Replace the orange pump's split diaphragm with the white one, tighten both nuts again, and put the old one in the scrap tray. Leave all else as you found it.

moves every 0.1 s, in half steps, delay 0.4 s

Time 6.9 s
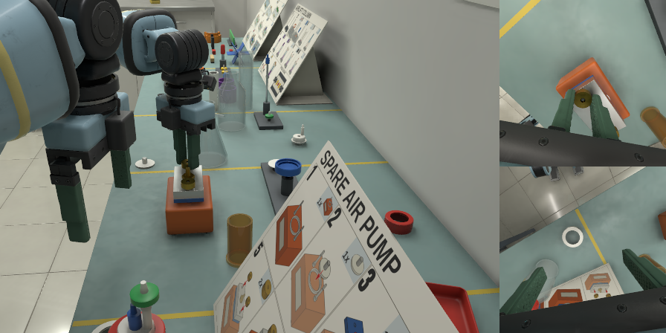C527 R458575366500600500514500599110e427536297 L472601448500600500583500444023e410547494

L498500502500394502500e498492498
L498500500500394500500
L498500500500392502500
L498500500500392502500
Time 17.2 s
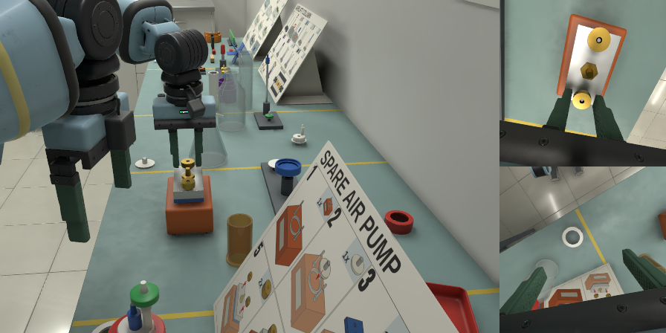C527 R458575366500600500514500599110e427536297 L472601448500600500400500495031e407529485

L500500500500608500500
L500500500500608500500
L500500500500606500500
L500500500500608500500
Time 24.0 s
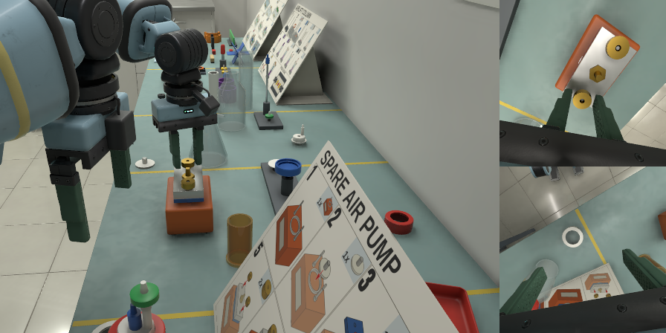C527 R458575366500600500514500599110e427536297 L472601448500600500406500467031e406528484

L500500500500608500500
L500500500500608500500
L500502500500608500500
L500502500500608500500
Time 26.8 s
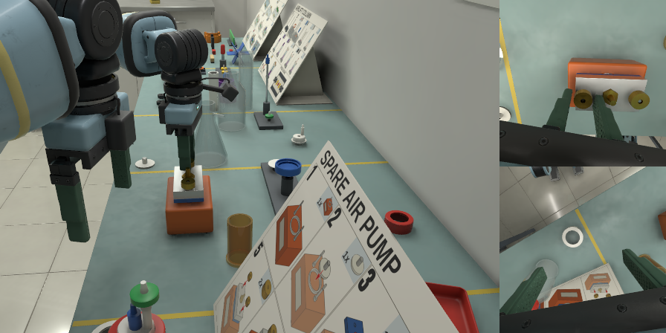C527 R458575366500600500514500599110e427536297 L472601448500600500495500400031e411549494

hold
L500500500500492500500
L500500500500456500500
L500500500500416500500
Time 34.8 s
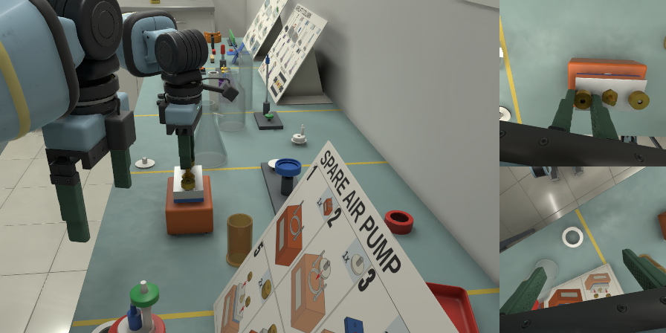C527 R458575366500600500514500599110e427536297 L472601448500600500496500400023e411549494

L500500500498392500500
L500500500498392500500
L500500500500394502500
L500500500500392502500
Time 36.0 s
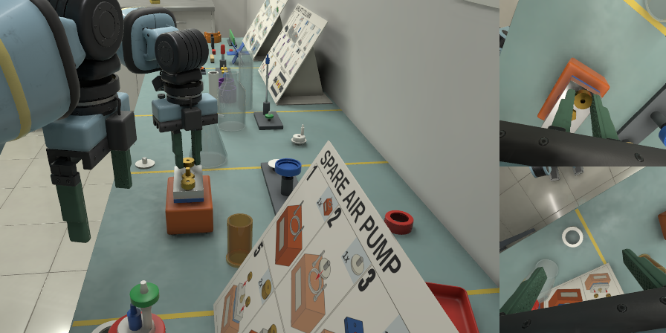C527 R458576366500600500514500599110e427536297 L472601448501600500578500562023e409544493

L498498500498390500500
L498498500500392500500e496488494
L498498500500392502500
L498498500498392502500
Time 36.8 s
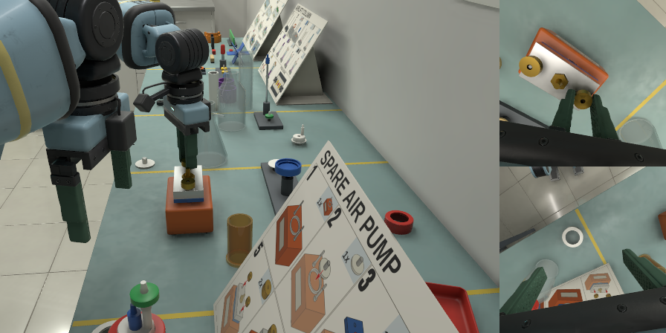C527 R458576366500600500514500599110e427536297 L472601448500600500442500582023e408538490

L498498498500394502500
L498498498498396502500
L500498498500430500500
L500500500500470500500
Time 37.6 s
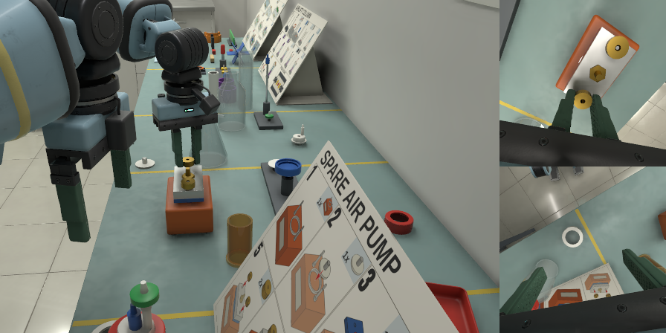C527 R458575366500600500514500599110e427536297 L472600448500600500411500455023e406527483

L498466504500516500500
L496472510500534500500
L492488522500562500500
L486508532500586500500
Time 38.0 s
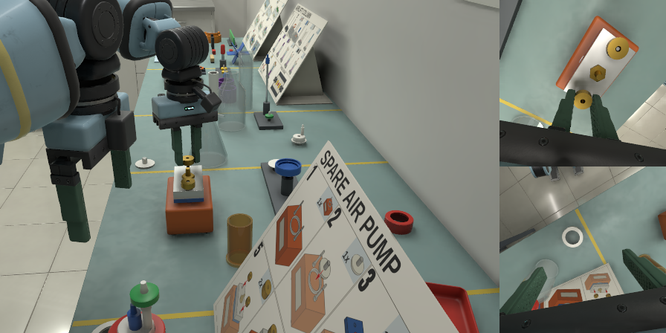C527 R458575366500600500514500599110e427536297 L472599448500600500411500454023e406526483

L485520534500598500500
L486520532500598498500
L486520532500600498500
L487522534500600500500
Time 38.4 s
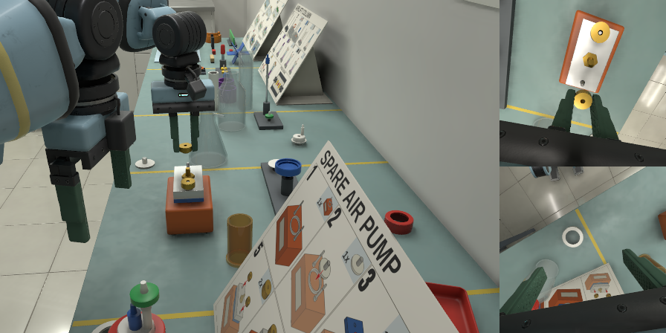C527 R458575366500600500514500599110e427536297 L470595452500600500400500497023e403531488

L486526532502600500500
L488528528502600500500
L490532524500600500500
L492536520500598500500
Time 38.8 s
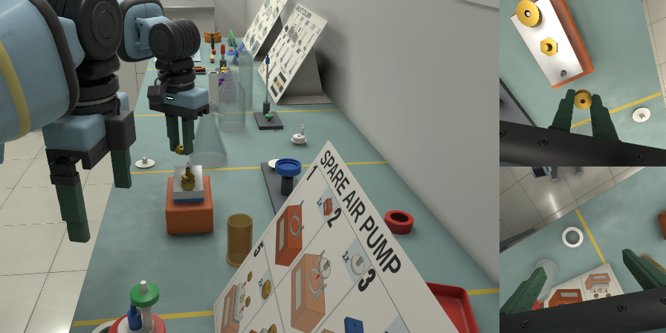C527 R458575366500600500514500599110e427536297 L468599459500600499419501558023e400539495

L492538514502598500500
L494538510502600500500
L496540508500600500500
L498540506500598500500
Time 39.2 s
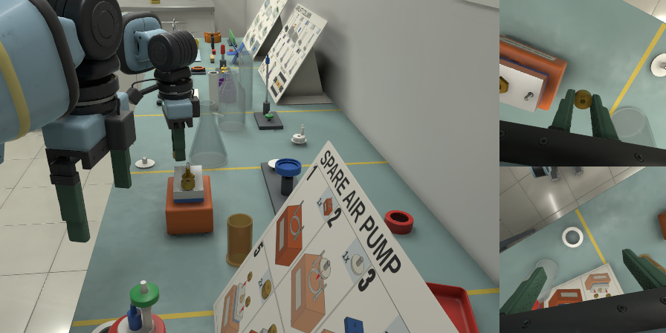C527 R458575366500600500514500599110e427536297 L465606465500600499480501598023e397550500

L500538504500590498500
L500534502500576498500
L498530500500546500500
L500524500500518500500
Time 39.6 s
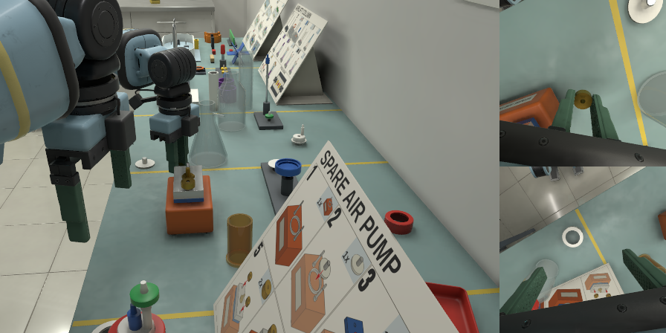C527 R458575366500600500514500599110e427536297 L464615467499600500552500586023e396557503

L500518500
L500514500
hold
hold
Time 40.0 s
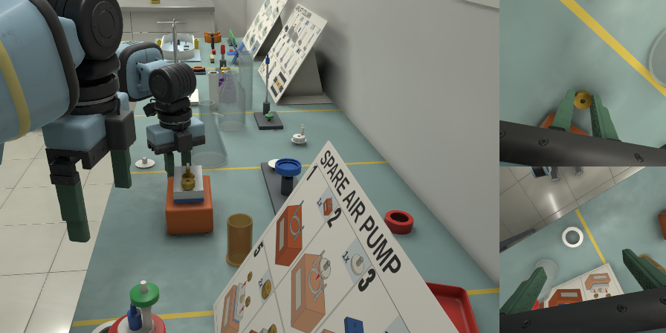C527 R458575366500600500514500599110e427536297 L464622467500600500584500554023e396561504

L500500500500500500510
L500500500500500500509
hold
hold
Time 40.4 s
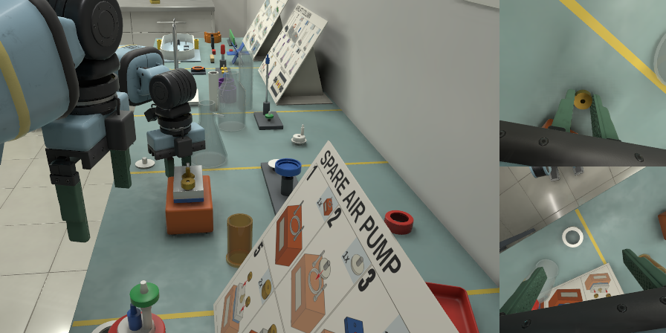C527 R458575366500600500514500599110e427536297 L464624467500600500585500553023e397562504

L500496500500502500500
L500474500500508500500
L500450500500520500500
L502434496500548500500
L502428492500574500500
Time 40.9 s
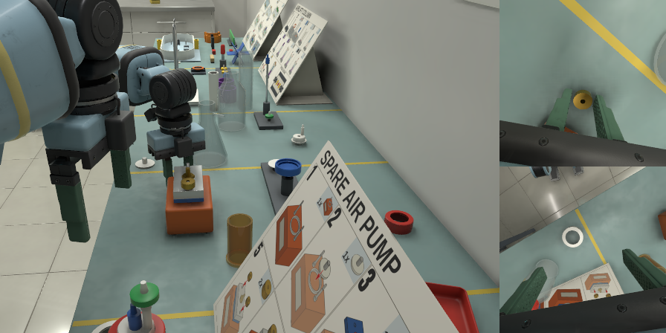C527 R458575366500600500514500599110e427536297 L464624467500600500585500553032e397562504

L504426484502586500500
L508430474502590500500
L511440462500590500500
L513450450500590500500
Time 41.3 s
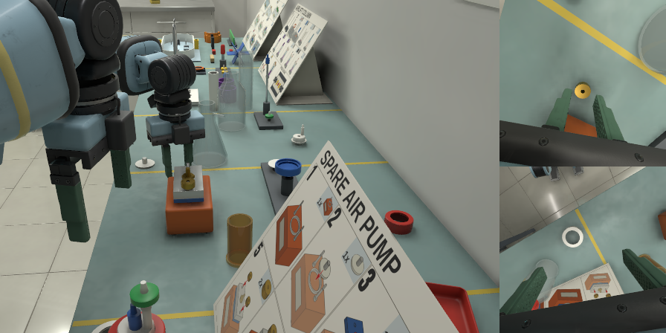C527 R458575366500600500514500599110e427536297 L464615467500600499593500536032e396559503

L517466438500588500500
L519480430500588500500
L521490428500590500500
L521496428500590500500
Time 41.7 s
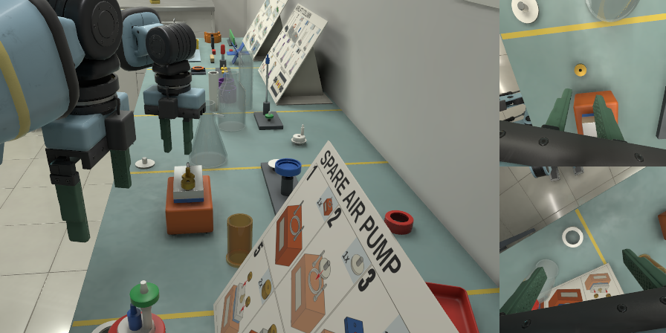C527 R458575366500600500514500599110e427536297 L466600461500600500596500472032e399549500

L521500428498588500500
L521500430498586500500
L517498440498574500500
L513498454500558500500
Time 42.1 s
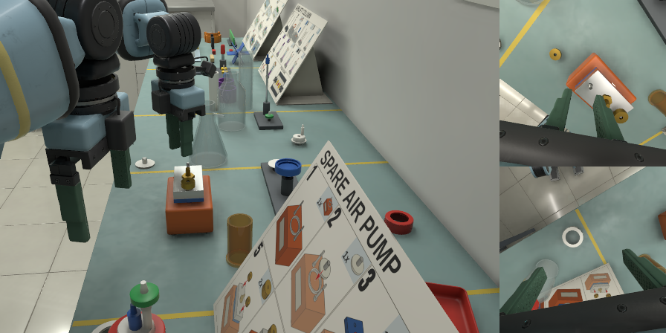C527 R458575366500600500514500599110e427536297 L470594447500600500558501418032e407540492

L508500474500532498500
hold
L500500500498502500500
hold
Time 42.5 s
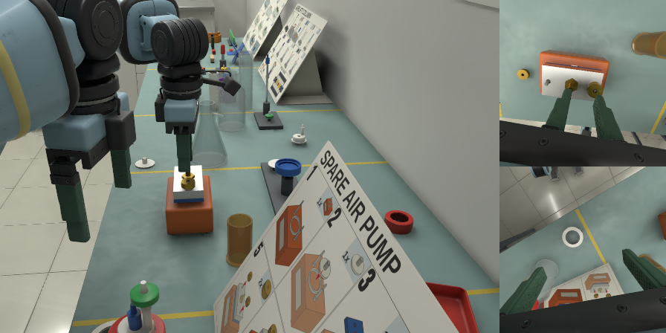C527 R458575366500600500514500599110e427536297 L474594432499600500499500400032e417536483

hold
L500520500
L500536500
L498536502
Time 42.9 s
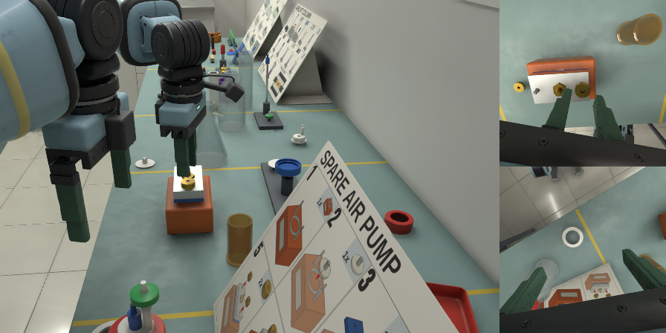C527 R458575366500600500514500599110e427536297 L475594429500600500484500401032e419535481

L500524502
L500514500
hold
hold
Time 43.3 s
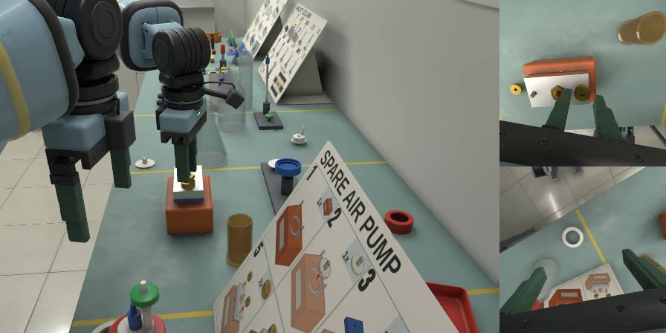C527 R458575366500600500514500599110e427536297 L475598429500600500484500401032e419536481

hold
L500500500500498500468
hold
hold
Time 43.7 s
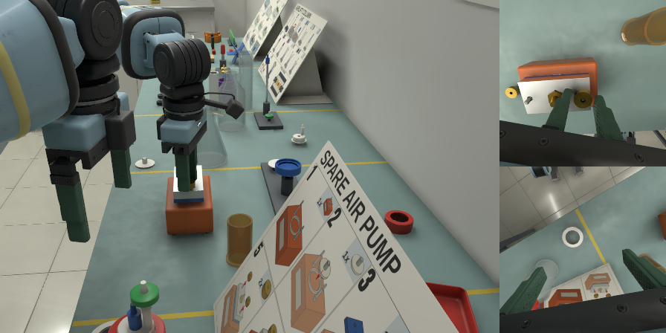C527 R458575366500600500514500599110e427536297 L475601429500600500484500401032e420538482

hold
L500500500500476500500
L500500500500434500500
L500500500500404500500e498488494
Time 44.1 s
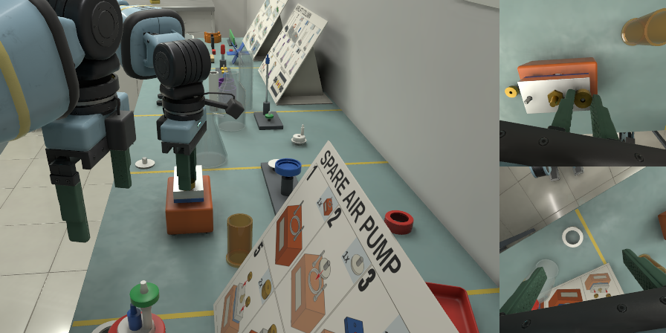C527 R458575366500600500514500599110e427536297 L475601429500600500485500401023e420538482

L500500500502394500500
L500500500500392502500
L500500502500392502500
L500500502502392502500
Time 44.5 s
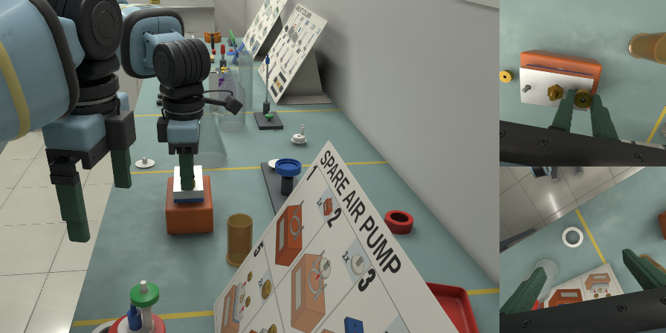C527 R458575366500600500514500599110e427536297 L475601429500600500517500401023e419536481

L500500502502394502500
L500500502502392502500
L498500502502392502500
L498500502500392502500
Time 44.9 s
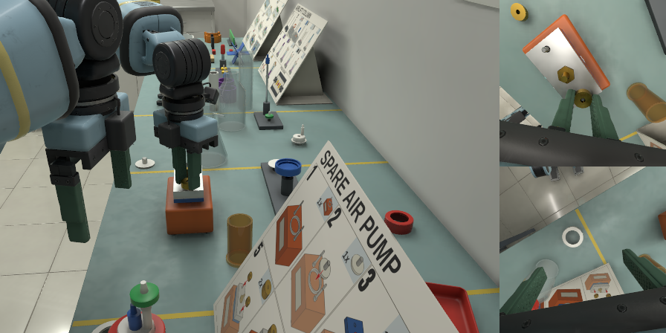C527 R458575366500600500514500599110e427536297 L475601429500600499583500444023e418533479

L498500502500392502500
L498500502502394502500
L498500502502396502500e498484484
L498500502500398502500e500498496
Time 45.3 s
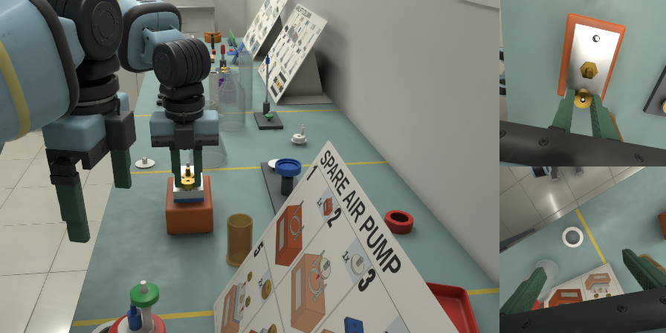C527 R458575366500600500514500599110e427536297 L475601429500600500598500521023e417527476

L498500502500398502500e500498498
L498500500500396502500e502500500
L498500500500396502500e500498498
L498500500500398502500e500500500
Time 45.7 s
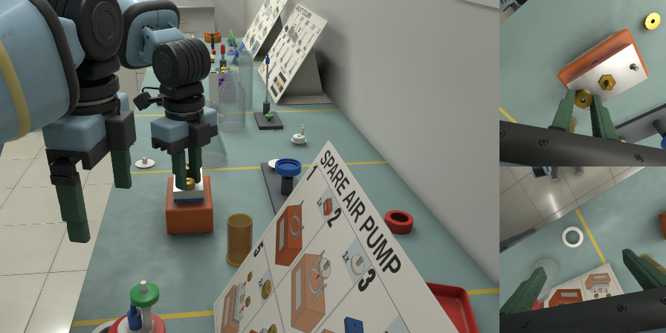C527 R458576366500600500514500599110e427536297 L475601429501600500546500589023e416523472

L498500500500398502500e500506506
L498500500500398502500e500500500
L498500500500398502500e500500500
L498500500500398500500e498498500
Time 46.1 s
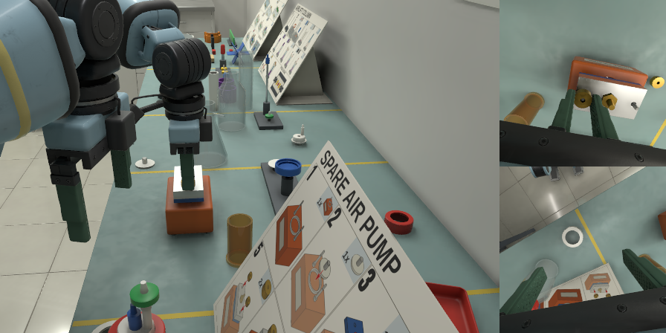C527 R458576366500600500514500599110e427536297 L475601429500600500471500596023e416522472

L498500500500398500500e498498500
L498500500500398500500e500504504
L498500500500396500500
L498500498500398502500e496482484
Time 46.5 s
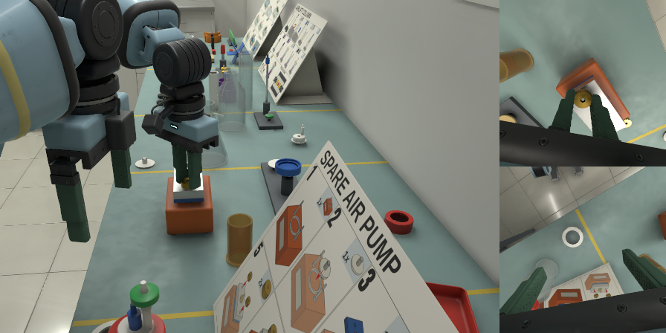C527 R458575366500600500514500599110e427536297 L475601429500600500413500549023e416522472

L498500498500432502500
hold
L498500500500496500500
hold
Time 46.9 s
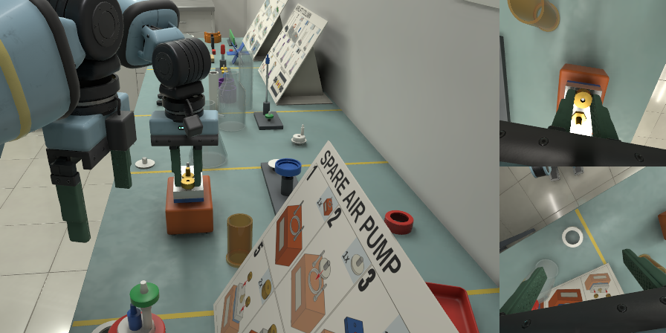C527 R458575366500600500514500599110e427536297 L475601429500600500401500483023e415522471

hold
L500500500500500500510
L500500498500500500508
L500500498500506500500
L500500498500542500500e511540536
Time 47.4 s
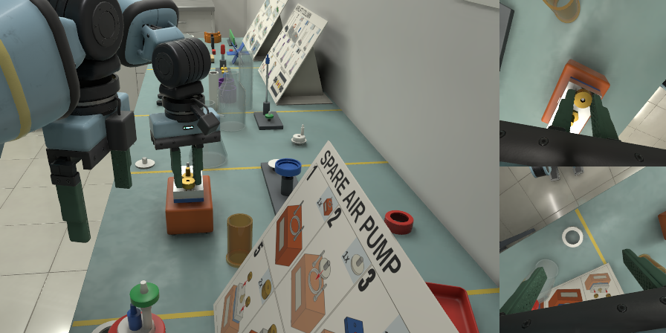C527 R458576366500600500514500599110e427536297 L475601429500600500407500464023e415520470

L500500500500582500500e517564554
L502502504498602500500
L500500502500606500500
L500498500500608500500
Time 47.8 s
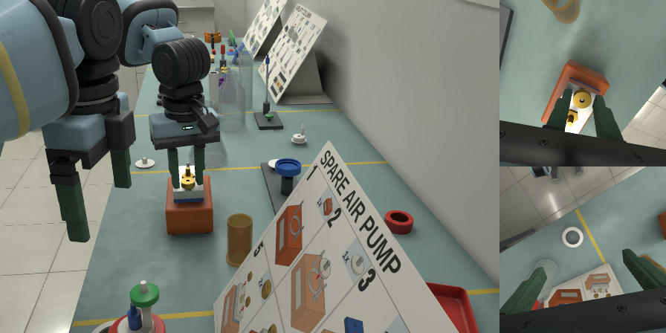C527 R458575366500600500514500599110e427536297 L475601429500600500405500469031e416523472

L500500500500608500500
L500502500500606500500
L500500500500608500500
L500498500500608500500
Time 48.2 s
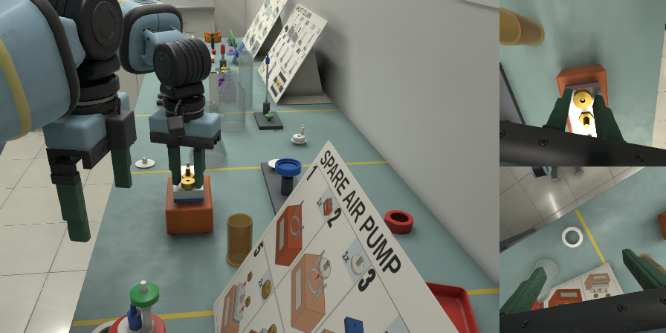C527 R458575366500600500514500599110e427536297 L475601429500600500406500533031e418530478

L500500500500606500500
L500500500500606500500
L500502500498608500500
L500500500498608500500
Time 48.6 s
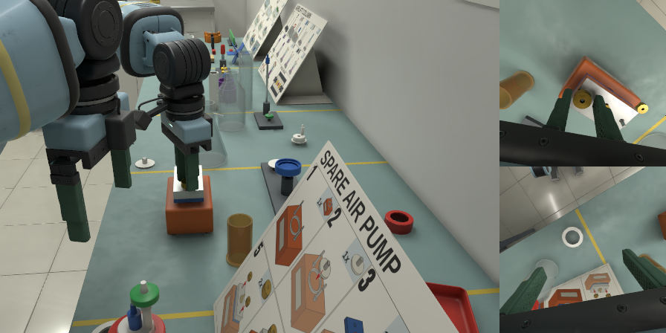C527 R458575366500600500514500599110e427536297 L475601429500600500468500595031e419536481

L500500500500608498500
L500500500500608498500
L500500500500608500500
L500500500500608500500
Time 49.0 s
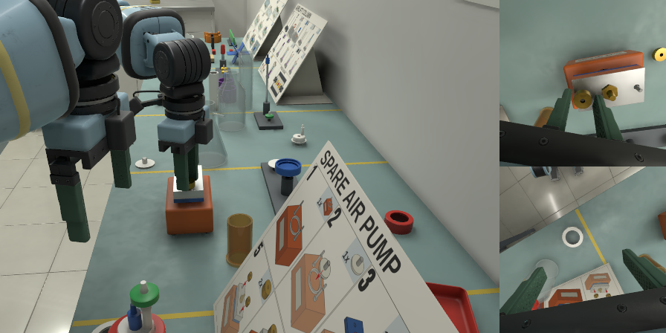C527 R458575366500600500514500599110e427536297 L475601429500600500537500593031e420539482

L500500500500608498500
L500500500500608498500
L500500500500606500500
L500500500500606500500
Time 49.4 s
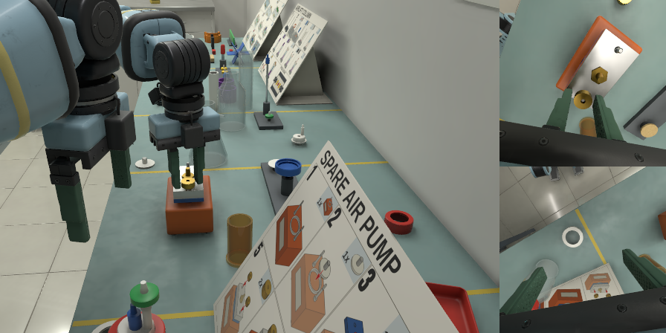C527 R458575366500600500514500599110e427536297 L475601429500600500593500538031e421542483

L500502500500608500500e506518504
L500500500500608498500
L500500500500606498500
L500500498500608500500
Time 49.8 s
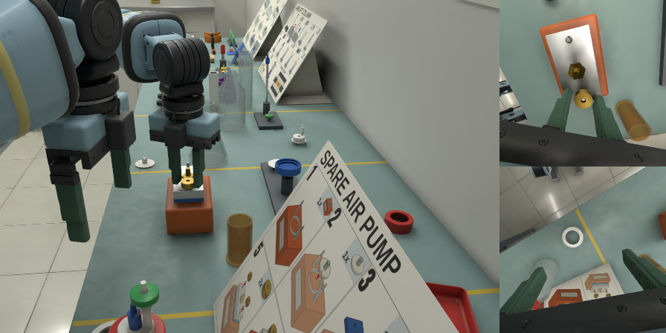C527 R458575366500600500514500599110e427536297 L475601429500600500592500460031e421544484

L500500500500602500500
L500500500500568500500
L500500500
L500500500500504500500
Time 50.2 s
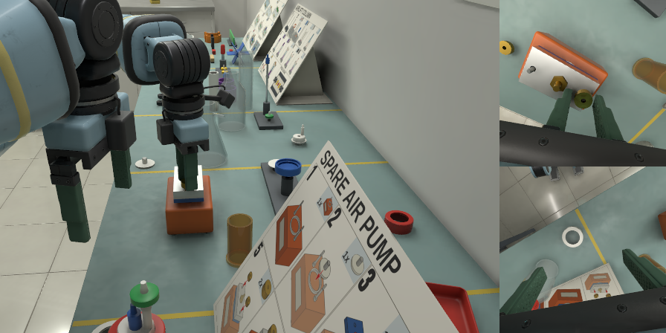C527 R458575366500600500514500599110e427536297 L475601429500600500534500406031e422547485

hold
hold
L500500500500500500469
hold
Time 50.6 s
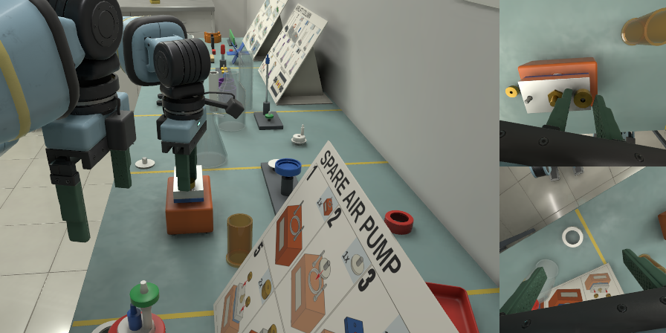C527 R458575366500600500514500599110e427536297 L475601429500600500485500401031e423548485

hold
hold
L500500500500494500500
L500500500500458500500e500502502
L500500500500418500500
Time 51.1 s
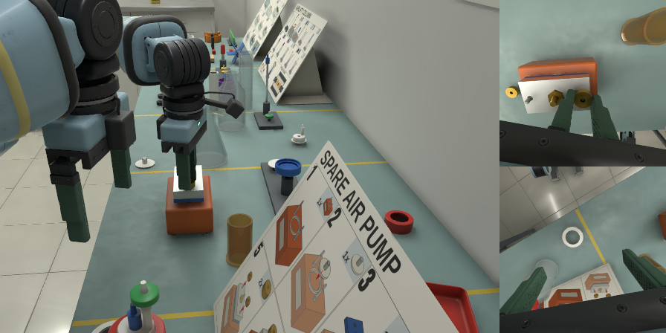C527 R458575366500600500514500599110e427536297 L475601429500600500484500401024e423548485

L500500500500398500500
L500500500500392500500
L500500500500392500500e498494498
L500500502500392502500
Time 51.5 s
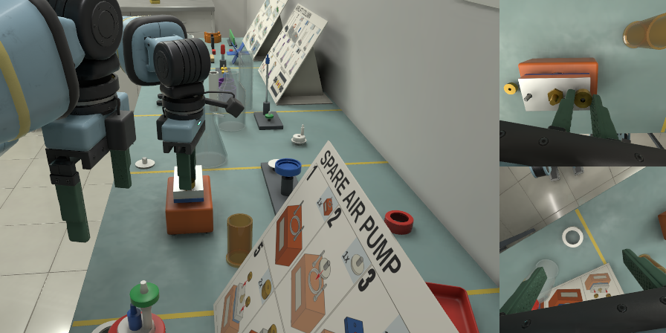C527 R458575366500600500514500599110e427536297 L475601429500600500497500400023e423548485

L500500502500392502500
L500500502500392502500
L500500502502392502500
L500500502502392502500
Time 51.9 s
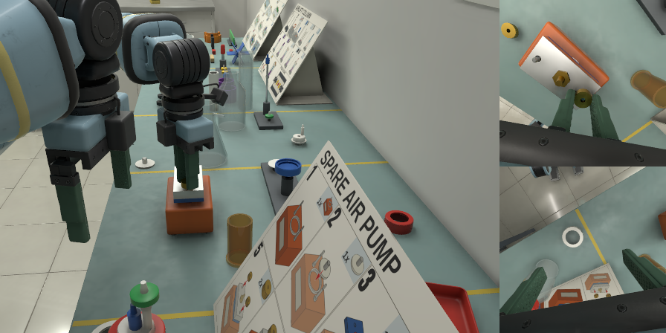C527 R458576366500600500514500599110e427536297 L475601429500600500568500427023e422546485

L498500502500392502500e498490496
L498500502500392502500
L498500502500394502500
L498500502500392502500
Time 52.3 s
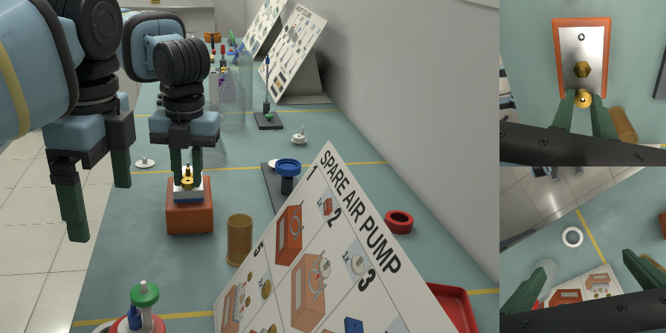C527 R458575366500600500514500599110e427536297 L475601429500600500600500508023e421542483

L498500502500392502500
L498500502500392502500e498486492
L498502500500392502500
L498502500500392502500
